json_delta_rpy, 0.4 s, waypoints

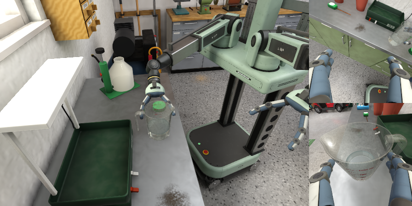R 679 214 993, 25 83 -50, 96 -29 0, 126, tips 0 -72 146, 12 71 147, -12 71 147. L 416 540 1102, 74 -4 -68, 7 -99 14, 126, tips 0 75 145, 12 -74 147, -12 -74 147. Camera 896 791 1537, -27 -74 -62, -93 37 -4

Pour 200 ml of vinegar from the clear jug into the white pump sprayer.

{"right": {"position": {"x": 6.7, "y": 20.8, "z": -12.2}, "rotation": {"roll": 0.0, "pitch": -0.1, "yaw": -0.1}, "thumb": {"thumb_x": 0.0, "thumb_y": 0.0, "thumb_z": 0.2}, "index": {"index_x": 0.0, "index_y": 0.4, "index_z": -0.1}, "middle": {"middle_x": 0.0, "middle_y": 0.4, "middle_z": -0.1}}, "left": {"position": {"x": -0.1, "y": -0.2, "z": 0.1}}}
